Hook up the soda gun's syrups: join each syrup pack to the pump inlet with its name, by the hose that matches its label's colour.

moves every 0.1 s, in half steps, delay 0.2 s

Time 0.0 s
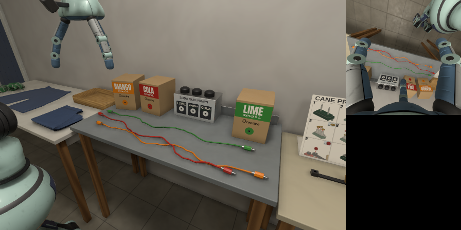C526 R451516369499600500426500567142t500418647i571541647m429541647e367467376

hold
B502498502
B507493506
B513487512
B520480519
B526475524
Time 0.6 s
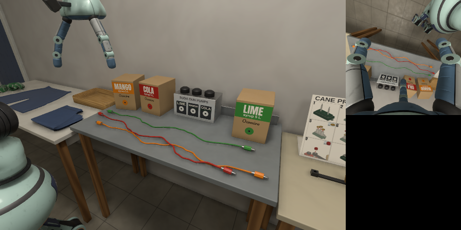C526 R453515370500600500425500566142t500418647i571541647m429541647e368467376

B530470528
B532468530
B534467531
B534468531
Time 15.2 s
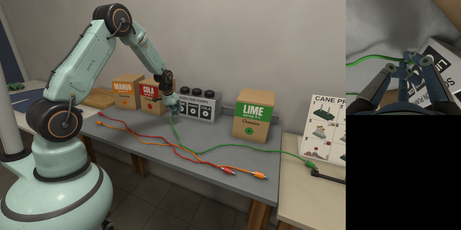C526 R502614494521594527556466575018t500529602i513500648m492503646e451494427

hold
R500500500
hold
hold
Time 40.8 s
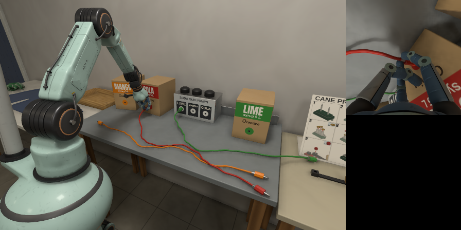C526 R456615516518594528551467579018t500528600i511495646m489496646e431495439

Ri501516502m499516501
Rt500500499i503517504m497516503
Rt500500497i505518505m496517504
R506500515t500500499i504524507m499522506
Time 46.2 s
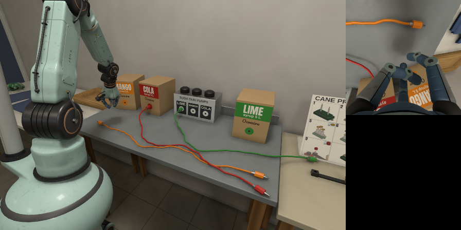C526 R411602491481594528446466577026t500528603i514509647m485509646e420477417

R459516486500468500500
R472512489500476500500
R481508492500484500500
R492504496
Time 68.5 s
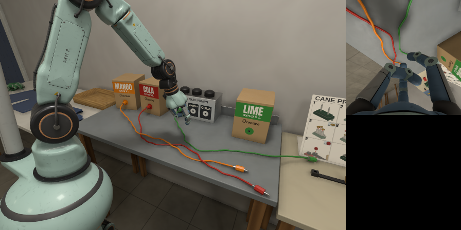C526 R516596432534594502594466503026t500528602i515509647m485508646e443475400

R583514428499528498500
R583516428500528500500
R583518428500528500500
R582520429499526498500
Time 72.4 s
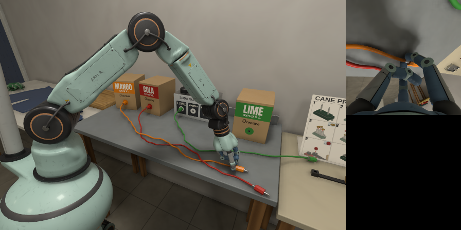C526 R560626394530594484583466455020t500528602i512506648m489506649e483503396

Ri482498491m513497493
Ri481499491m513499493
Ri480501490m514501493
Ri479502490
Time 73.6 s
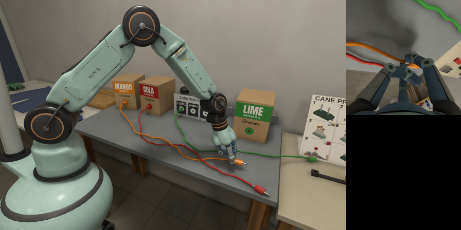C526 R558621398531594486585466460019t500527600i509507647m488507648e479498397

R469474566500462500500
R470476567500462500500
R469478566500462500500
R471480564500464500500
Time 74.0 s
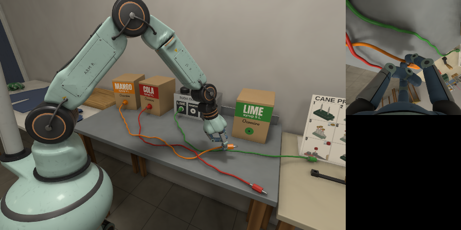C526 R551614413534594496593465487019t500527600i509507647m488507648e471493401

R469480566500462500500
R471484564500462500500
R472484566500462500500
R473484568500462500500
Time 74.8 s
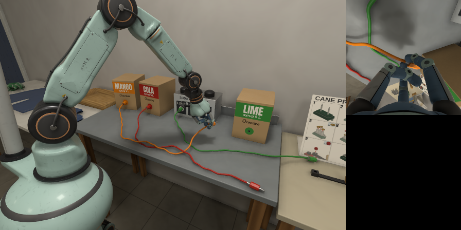C526 R539606441532594513586465537019t500527600i509507647m488507648e461487407

R473492568500462500500
R473494568500462500500
R473496568500462500500
R475498564500464500500
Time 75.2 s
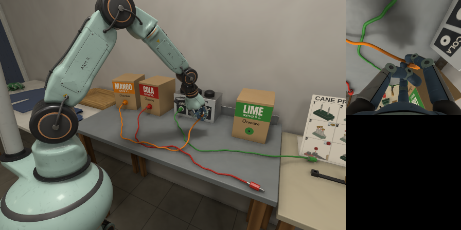C526 R532603457526594523571466562019t500527600i509507647m488507648e459488410

R479500558500468500500
R484502542501476502500
R490500527501486502500
R495500514500492500500
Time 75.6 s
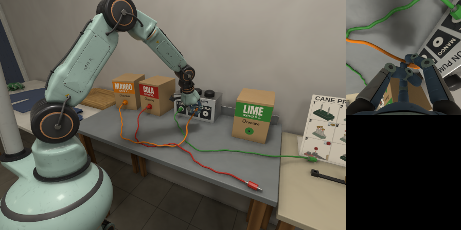C526 R526603472519594528551466579019t500527600i509507647m488507648e459490415

R499500506
hold
R500500500
hold
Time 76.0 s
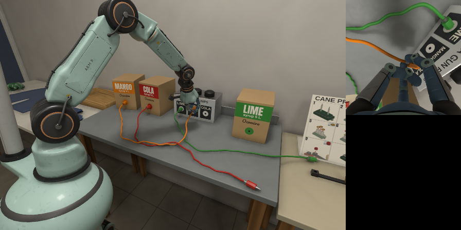C526 R525603476517594530545466582019t500527600i509507647m488507648e460491416

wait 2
R495508506
R489516516
R484530525
R478540531
R478542534
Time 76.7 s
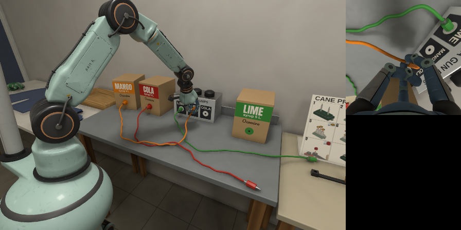C526 R524605477517594530545466582019t500527600i509507647m488507648e460492417

R482536533
R490526523
R495512514
R499504506
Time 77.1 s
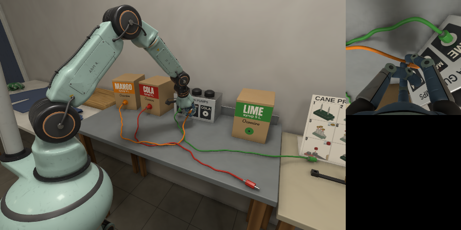C526 R520613484517594530545466582019t500527600i509507647m488507648e461497423

hold
hold
R505504506
R508508511
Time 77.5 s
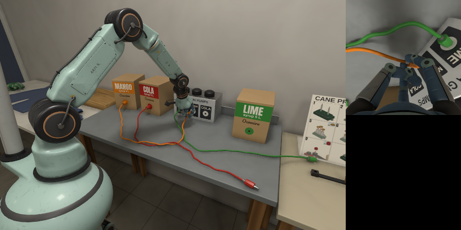C526 R519615486517594530545466582019t500527600i509507647m488507648e461498424

R509508516
R510506517
R509502516
R506498515
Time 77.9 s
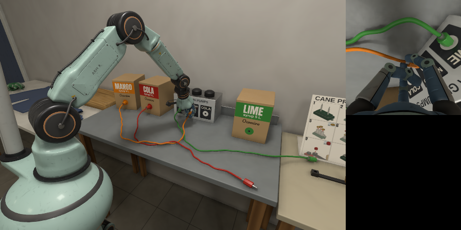C526 R521616489517594530545466582019t500527600i509507647m488507648e462500425

R505492514
R502490513
R504490515
R508492517
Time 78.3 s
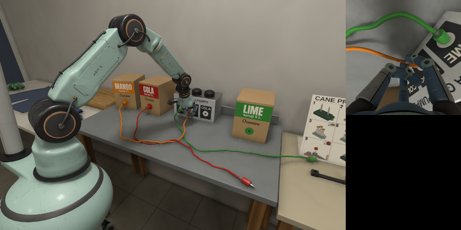C526 R522616491517594530545466582019t500527600i509507647m488507648e463502427

R509494518
R508496517
hold
hold
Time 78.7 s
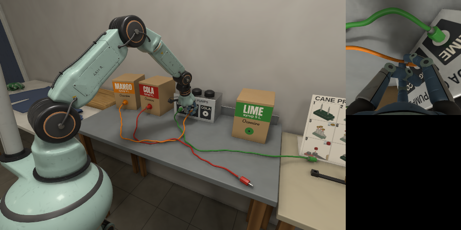C526 R523614494517594529546466582017t500527600i509503646m488504647e463503428

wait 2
R507498512i500503501
R510498517t500501501i500504502
R511498522i499508502
R511498524t500501501i494514501
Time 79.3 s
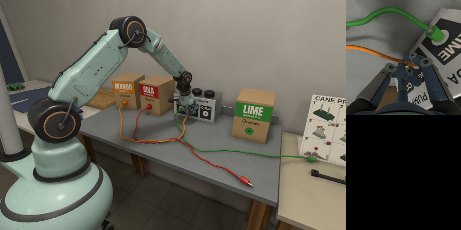C526 R523614494517594529546466582017t500527600i510502646m488502646e463503428

R508500521t500500502i492517501
Ri493517501
hold
hold
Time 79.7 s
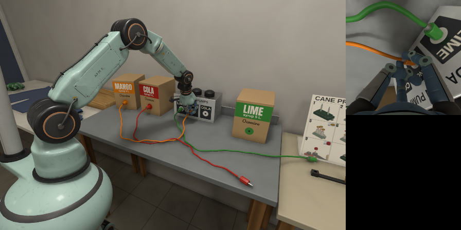C526 R524614496516594529546467583018t500528602i512497646m491496644e464505429

R502500506
R496500495
R494500492
R492500493
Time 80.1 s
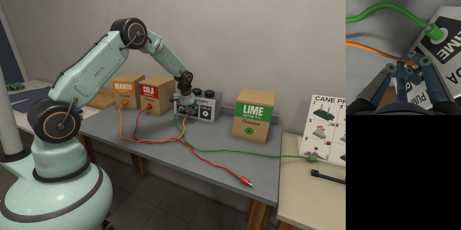C526 R524614495516594529545467583017t500528603i512498646m491497644e464505429

R495498496
R497498500i492498497
Ri489495495m512500495
Ri485493492m510500496
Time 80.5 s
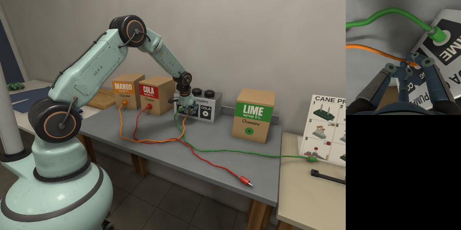C526 R523615493517594530545466582020t500528603i513508649m491506647e463503428

Ri482492490m509501497
Ri480492489m508501498
Ri478492487m507501498
R501498504
R504498509
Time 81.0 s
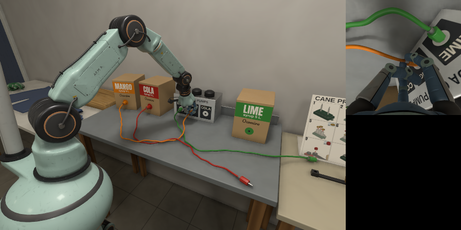C526 R523615494517594530546466582018t500528603i510505648m489505648e463502428

R509498516
R513498520
R512498523
R514498525i504513504
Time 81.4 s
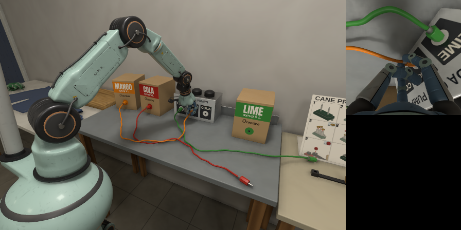C526 R524614495517594529546466582017t500528603i507500645m485500647e463504428

Ri507524506
Ri510527508
R509500516i512529508
Ri513529508
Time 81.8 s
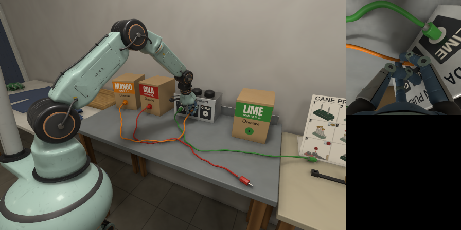C526 R525614497516594529546467582019t500528603i508494643m486494645e464506430

R508498514t500500499i511528507
R497500500i489492496
R488500487t500500499i487483494
R488500484
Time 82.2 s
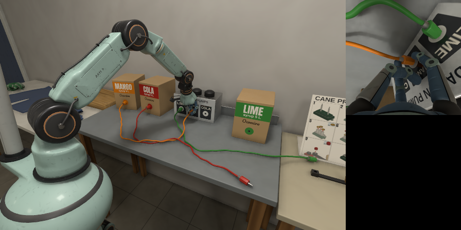C526 R526614497517594529546467582032t500528603i521522652m490491643e464506430

R490500483i485485491
R493500488t500500501i481484488m508505498
Ri481487487m506501498
Ri480491487m506500498
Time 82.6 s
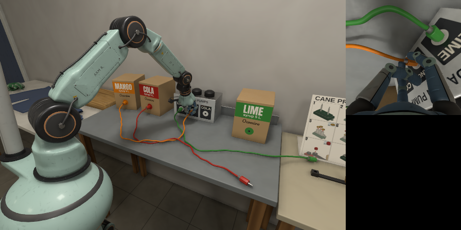C526 R523615494517594530545466582020t500528602i513506648m489504648e463503428

Ri483498491m506500499
Ri485503494
hold
hold
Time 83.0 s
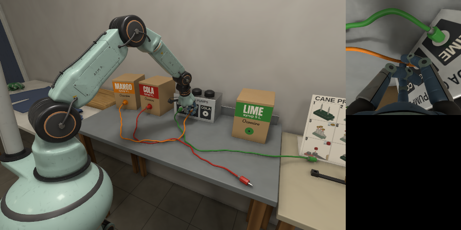C526 R523615494517594530545466582016t500528603i506498644m487506649e463502428

Rt500500499i508509504m507499498
Ri511507501m494505498
Ri509507500m491507499
Rt500500501i510506499m491507499
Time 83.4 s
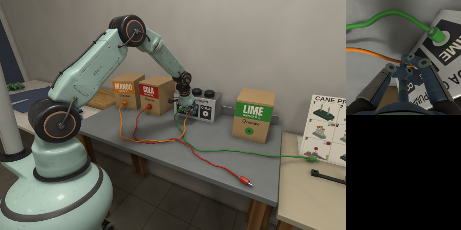C526 R523615493517594530545466582017t500528603i504500645m485508650e463502427

Rt500500501i505502500m499501497
Ri501500501m505496498
Rm506495499
Ri498500501
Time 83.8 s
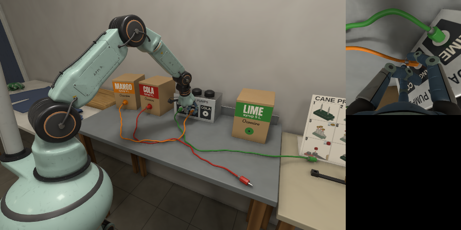C526 R523614494517594530545466582032t500528602i516508645m478514648e463502428

hold
hold
Rm501500500
hold
hold
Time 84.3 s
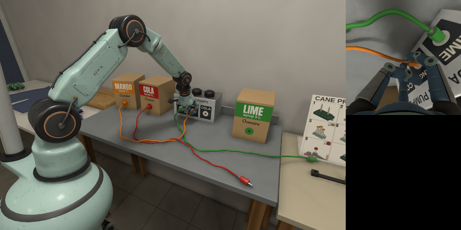C526 R523614493517594530545466582026t500528603i515508646m484509647e463502428

hold
R499504496m501500499
R498508491m502499499
R500508493m501499500
R502504499
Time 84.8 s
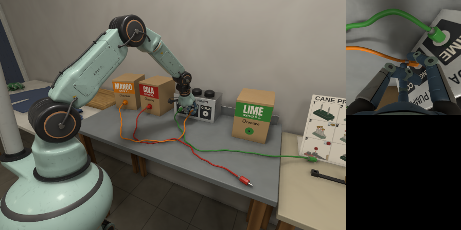C526 R523615493517594530545466582026t500528603i515508646m484509647e463502427

hold
hold
hold
Ri493497500m506497500
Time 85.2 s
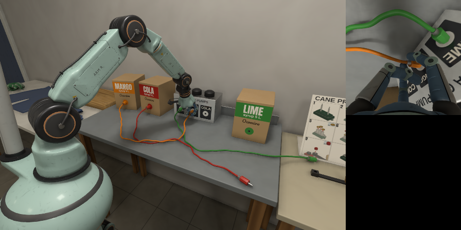C526 R523616492517594530545466582025t500528603i515508646m486508647e463503427

hold
hold
Ri496498500m507496499
Ri494497499m510495497
Ri492496497m512494495
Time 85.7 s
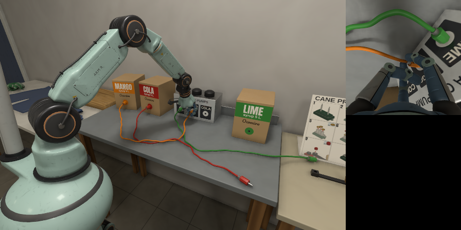C526 R523616492517594530545466582020t500528603i511506647m488506648e463503427

Rt500500499i489496495m513495493
Rt500500498i487497493m511497494
Ri486498493m510499494
hold
hold
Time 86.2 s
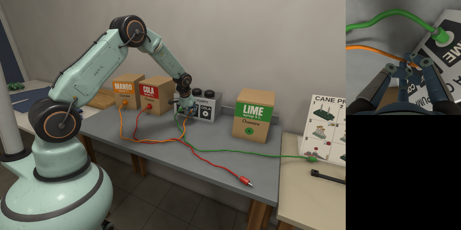C526 R523616493517594530545466582018t500528602i511504648m490505648e463503427

hold
R502496503t500500502i498500499m504499499
R503492508i498500498m506499497
R504492512i496500497m509499496
